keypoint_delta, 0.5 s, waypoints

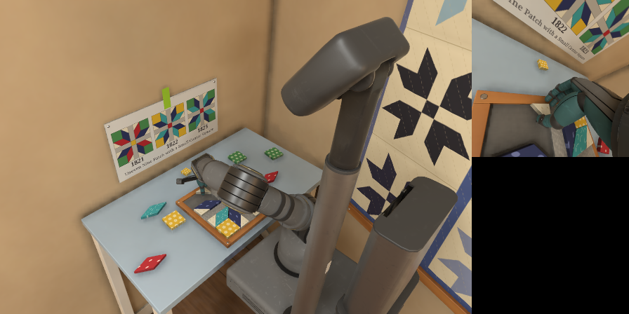R -104 842 875, 0 100 0, -7 0 100, 29, tips 13 18 105, 18 60 105, 3 60 105. Base. Camera 1691, 1 63 78, 100 -1 0

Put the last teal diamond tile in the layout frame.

R452476472509500481490500520t500490500i500511500m500510500
